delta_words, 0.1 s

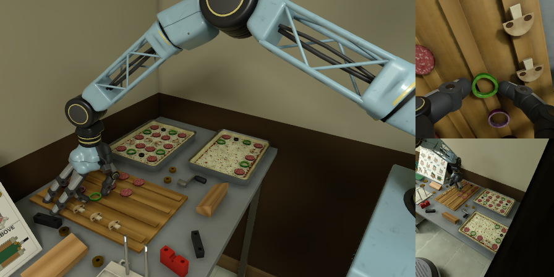R -300 599 740, -2 100 -1, -75 -2 -66, 35, tips 0 -30 176, 30 124 158, 0 28 178, -30 124 157. Camera 1515, 4 46 89, 100 -8 0

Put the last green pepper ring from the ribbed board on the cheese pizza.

R right 0 tipaway 0 close 5t500502500i500500501m500497500r500498502
